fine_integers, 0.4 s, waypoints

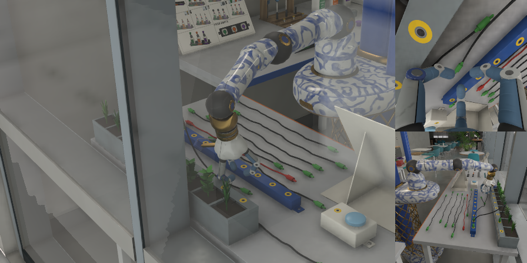R 629 180 63, -24 -4 -97, -95 -18 24, 33, tips 0 -21 131, 22 13 133, -22 13 132. Base. Camera 1569 1371 1013, -50 -73 -47, -81 58 -5
62850,17987,6269,22651,-18841,-2374,3255,0,-2142,13131,2226,1299,13259,-2225,1274,13238,0,0,0

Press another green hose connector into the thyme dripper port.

64733,17863,5669,23007,-19869,-1307,3726,0,-2923,13353,2223,1300,13264,-2227,1273,13232,-99,-16,15
